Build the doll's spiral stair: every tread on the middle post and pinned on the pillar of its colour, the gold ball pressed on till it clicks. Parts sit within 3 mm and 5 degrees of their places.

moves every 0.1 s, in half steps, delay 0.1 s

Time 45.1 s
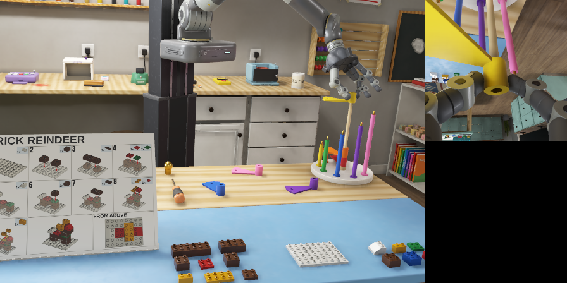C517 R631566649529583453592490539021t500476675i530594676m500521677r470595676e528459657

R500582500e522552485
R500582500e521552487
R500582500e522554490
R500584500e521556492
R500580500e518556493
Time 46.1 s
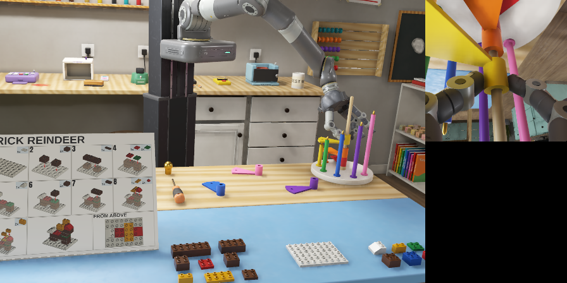C517 R631605649529583453592490539021t500476675i530594676m500521677r470595676e538486653

R500516500
R500510500
hold
hold
R498498499t500514494m500481493
R497498501t500505498m500493498
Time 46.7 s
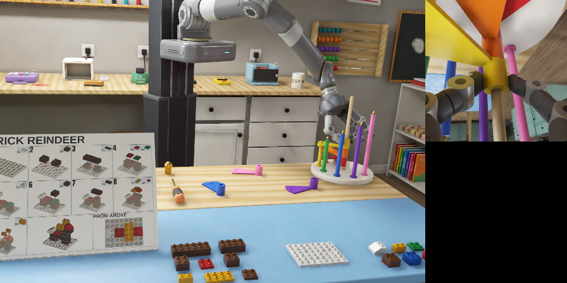C517 R631608649529583453592489539021t500476675i530594676m500521677r470595676e539488653

R499498502t500499500m500501500
R499496502t500498500m500502500
R496490505500498500500t500497500m500503500
R491480511t500496500m500503500e489488495
R476464520500496500500t500488500i500514493m500513500r500514492
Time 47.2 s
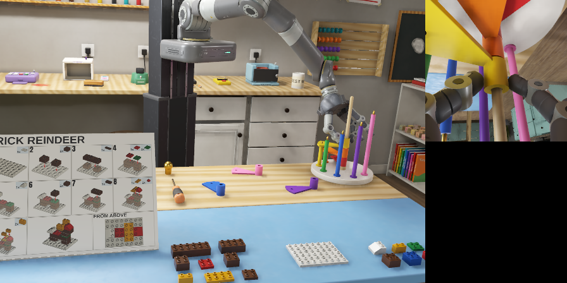C517 R631606650530583454591489540028t500473675i530594676m500524678r470595676e538487652

R462452527i500517491r500519489
R446458525499494502500i500517490r500520488
R429474517499494502500t500496500i500516489r500517488e455458487
R412496501499494502500i500513490r500511491e438476473
R401512488502494501500i500510492r500507494e428488469
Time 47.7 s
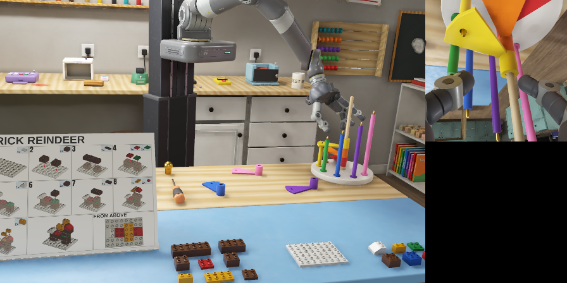C517 R616597656532583455589490544051t500462675i530617663m500536678r470619662e527475649

R394528474502496501500r500504497e425498467
R393538465499496502500e419512465
R396542459499496502500i500502499e416518468
R396542457500496500500e412520473
R399540456500496500500e408518476
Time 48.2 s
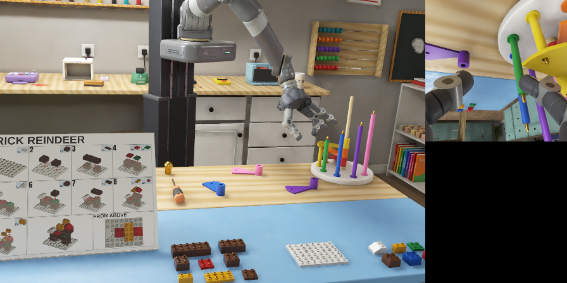C517 R588606647534583456587490548052t500462675i530625657m500537678r470625657e503478640

R399538452e406518481
R397536451499498502500e403514488
R395534450499496502500e399510496
R395528450500496500500e396506503
R394524452500496500500e396500509
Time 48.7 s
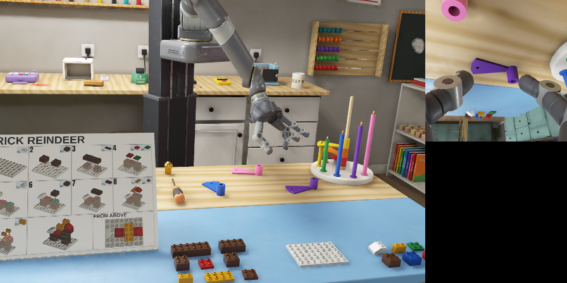C517 R559616634535583457585491552052t500462675i530625657m500537678r470624657e476481638

R392522453500496500500e401496516
R392518453500496500500e403492523
R391516455500496500500e405492529
R390512457499496502500e409492535
R387510458499496502500e411490540
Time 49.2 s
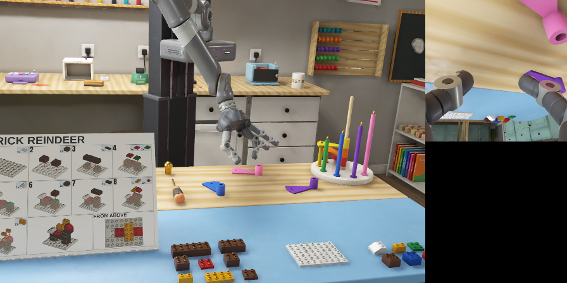C517 R529621621536584459583491555052t500462675i530625657m500537678r470624657e449480644

R389506461500496500500e413490545
R386504462500494500500e413494550
R384504465500494500500e415498555
R386504466500494500500e418504558
R387502469500494500500e421510562
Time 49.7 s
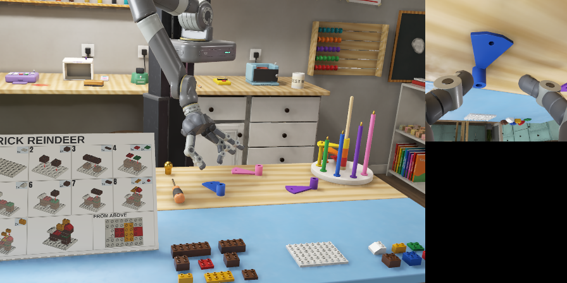C517 R498623611538584461580492560052t500462675i530625657m500537678r470624657e426478659

R386502470499494502500e424514565
R384504472497494501500e427522569
R386504472498494499500
R388508476500494500500
R403512478500496500500
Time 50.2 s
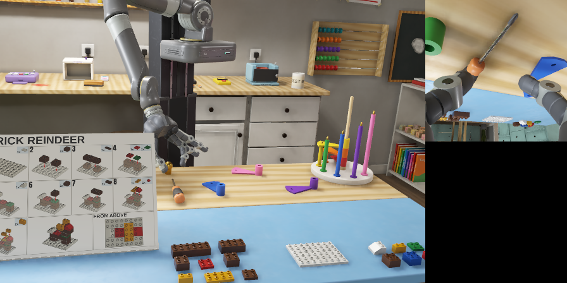C517 R466624603540584462576493565052t500462675i530625657m500537678r470624657e406486678

R425516481500496500500
R456518485
R481516489
R496510494499500502500
R501502498
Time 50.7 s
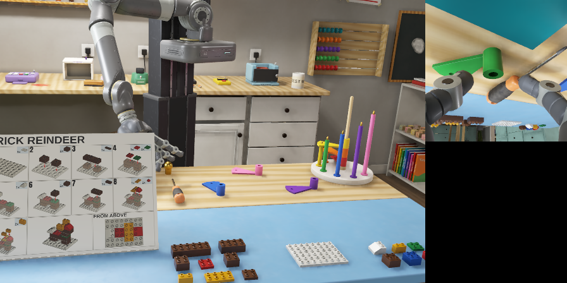C517 R452628599541584464574492567052t500462675i530625657m500537678r470624657e401494683

hold
hold
R504510495t500503500m500497500
R510520491t500504500m500496500
R514526488
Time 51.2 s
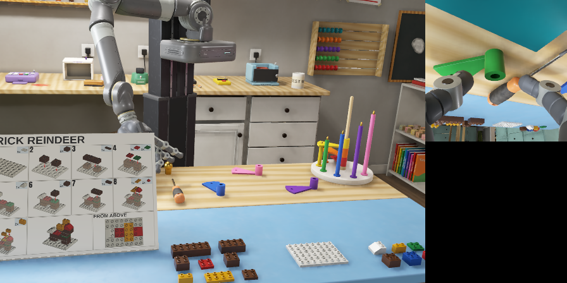C517 R453629598541584464574493567050t500463675i530625657m500535678r470624657e402496682

R512526488t500504500m500496500
R510518491t500504500m500496500
R504510495t500504500m500496500
R503504499t500504500m500496500
Rt500504501m500496501
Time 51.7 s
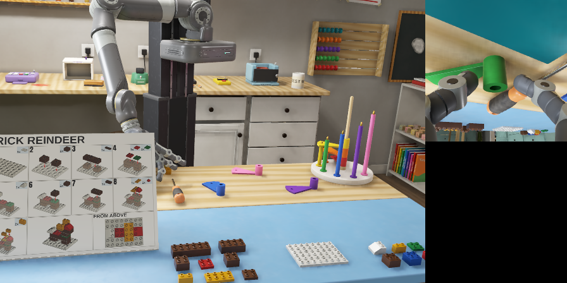C517 R455634596541584464574493567039t500468675i530625657m500530678r470624657e403500679

Rt500504501m500496501
R500500500t500504500m500496500
Rt500505500m500494500
Rt500506500m500494500
Rm500495500
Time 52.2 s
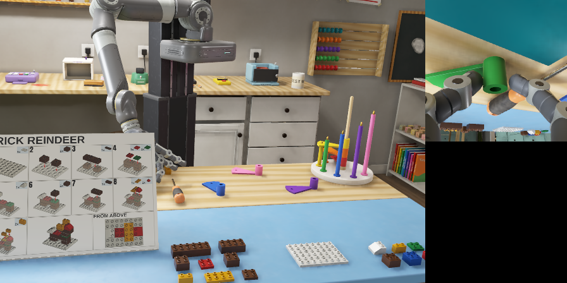C517 R455634596541584464574493567026t500474676i530625657m500523678r470624657e403500679

Rt500503499m500495498
Rt500509496i500496504m500484493r500497502
Rt500516493i500493506m500474488r500493506
Rt500518492i500502498m500472487r500503497
hold
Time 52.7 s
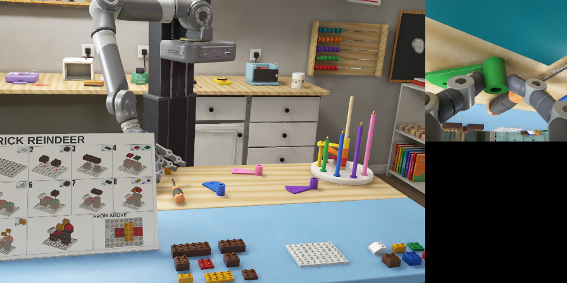C517 R455634596541584464574493567021t500476675i530622660m500521677r470621660e403500679

hold
Rm500472488
hold
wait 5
R506490501
R515478500
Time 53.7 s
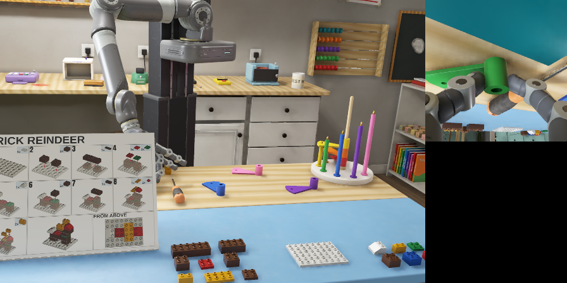C517 R455634596541584464574493567020t500477675i530626656m500521677r470626655e403499678

R537466501500502500500
R558458501500506500500
R582452501500508500500
R599450503500510500500
R607450505500510500500
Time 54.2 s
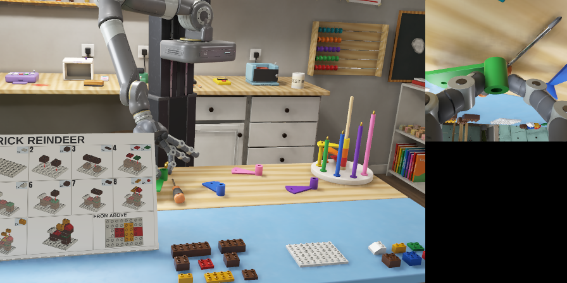C517 R471624596539584461577493563020t500477675i530626656m500521677r470626655e415482668

R608452507500512500500e593430440
R607454509500514500500
R606454511500514500500
R608452512498514499500
R609452515497516501500e613442470
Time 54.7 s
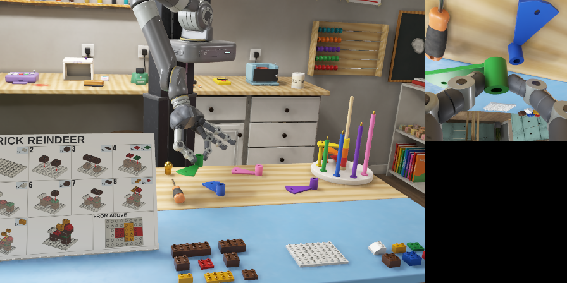C517 R500610598534583457585493552020t500477675i530626656m500521677r470626655e443463654

R608452518499516502500
R607452520500516500500
R606450522500518500500
R605450524500518500500e619450512
R604450526500518500500e615456521
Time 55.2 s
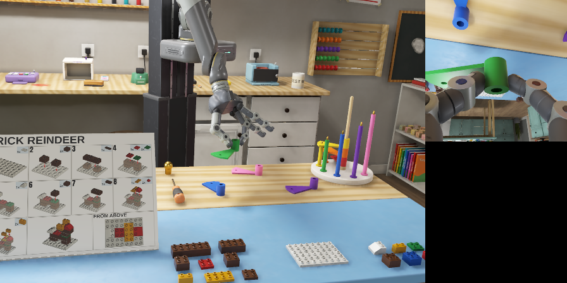C517 R529597603526583451592493538020t500477675i530626656m500521677r470626655e476449653

R604450527500520500500e617456531
R605450530500520500500e617458542
R603452534500520500500e611462550
R602452536500520500500e602466555
R602450537499518502500e591472557
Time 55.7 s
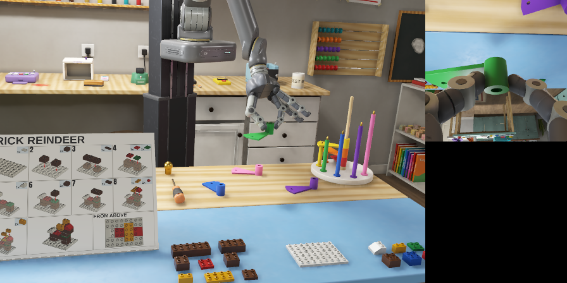C517 R558584612517583447598493520020t500477675i530626656m500521677r470626655e506438664

R600452541499518502500e577480553
R599454543500518500500e567488546
R598454545500518500500e559494541
R598454547500518500500e554502532
R599458549500516500500e551508529
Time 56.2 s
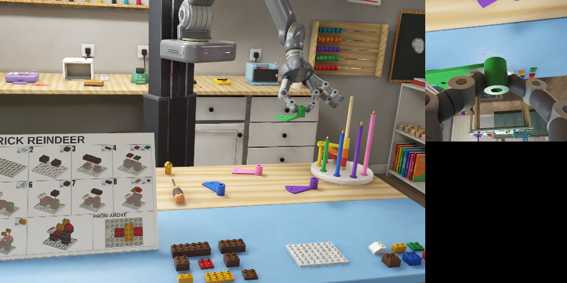C517 R585570623508583444600493503020t500477675i530626656m500521677r470626655e524434676

R598460551500514500500e553512527
R597462553498514499500e554516526
R598462555498512499500
R595468557500510500500
R594470556500510500500
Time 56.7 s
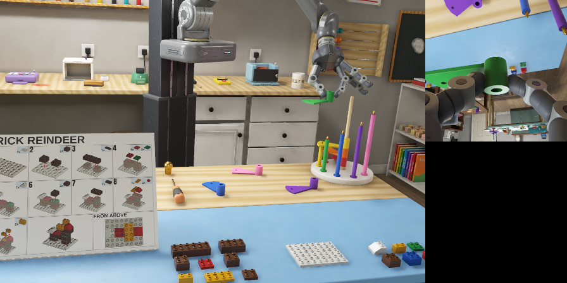C517 R612560638500582443599493490020t500477675i530626656m500521677r470626655e539439684

R584478552
R570488544498504499500
R546496529
R526502516500500500500
R511504505
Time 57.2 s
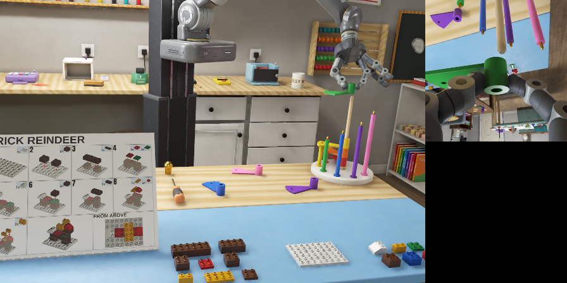C517 R631556649497582443599493485020t500477675i530626656m500521677r470626655e550446688

hold
hold
R497498501
hold
R500504500
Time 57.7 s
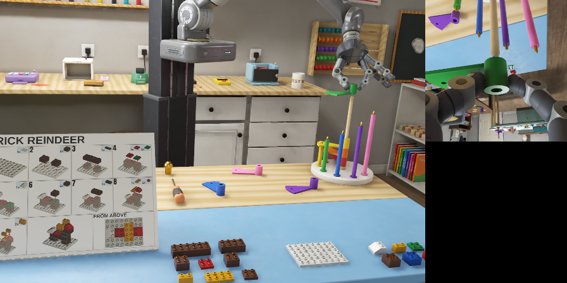C517 R631556650497582443599493485020t500477675i530626656m500521677r470626655e550447688

R500510500501500498500
R500514500
R500516500
R500522500
R500528500
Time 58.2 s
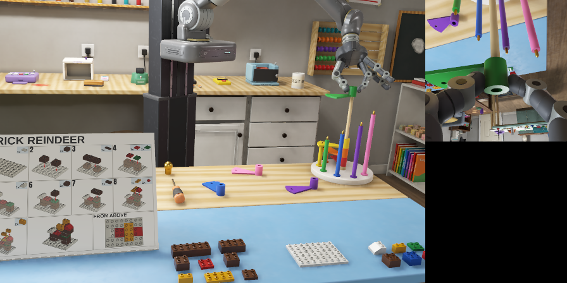C517 R632560650498583444599492485020t500477675i530626656m500521677r470626655e551448688

R500544500
R500562500
R500576500
R500580500
R500582500
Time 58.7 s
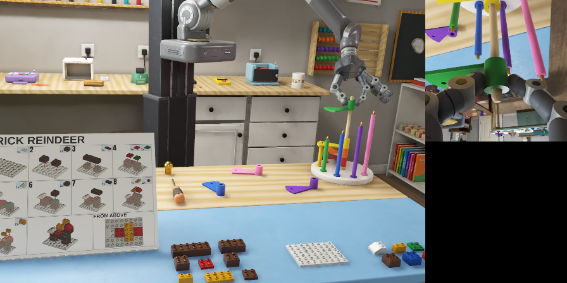C517 R632573650498583444599493485020t500477675i530626656m500521677r470626655e555455686

R498580499
R499568502
R497554501
R498538499
R500528500
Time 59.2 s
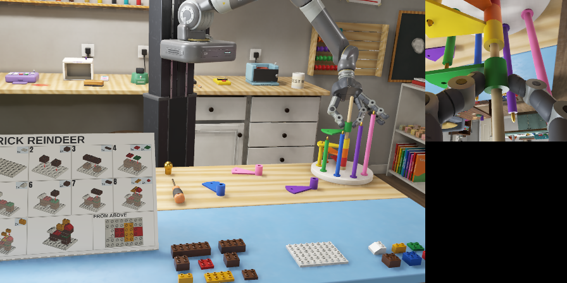C517 R631594650498583444599493485020t500478675i530626656m500521677r470626655e562469685

R500522500
R499518502
R500510500
hold
hold
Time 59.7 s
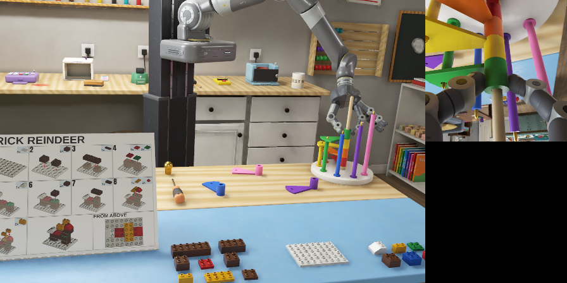C517 R632599650498582443599492485020t500478675i530626656m500521677r470626655e564472685

R500498500t500512495m500478492
R499498502t500504499m500492498
R499498502t500499500m500501500
R499496502t500498500m500502500
R499490508500498500500t500497500m500503500
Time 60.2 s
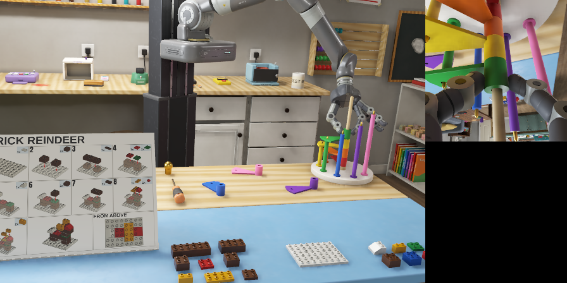C517 R632598650498583444599492485024t500476675i530626656m500523678r470626655e563471685

R497484518t500496500m500503500
R486472538500498500500t500488500i500499501m500512499r500499501
R473466558500496500500t500488501m500512500
R452470571497494501500
R434482572497494501500r500499501
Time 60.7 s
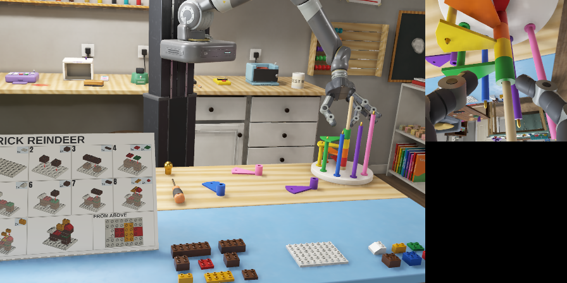C517 R625592662501582443599492489048t500464676i530625656m500535678r470626656e561461690

R421496553499494502500
R411508529499494502500
R399520502499494502500t500499500
R393526480499492502500
R396528457497490501500e472488468
